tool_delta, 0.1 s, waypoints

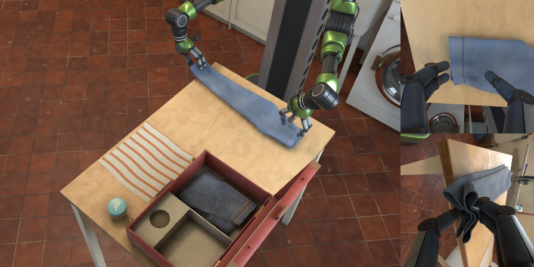R 60 1294 1387, 63 59 -51, 45 -81 -37, 0, tips 0 -8 143, 12 8 145, -12 8 145. L 414 1258 1030, -1 100 0, -78 -1 63, 59, tips 0 39 145, 12 -37 146, -12 -38 146. Base. Camera 1323, 4 79 62, 100 -5 0

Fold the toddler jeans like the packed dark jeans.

R500538500534500501500t500507497i500493497m500494498 L501500500500500500499t500499500i500500500m500500500 B500500500
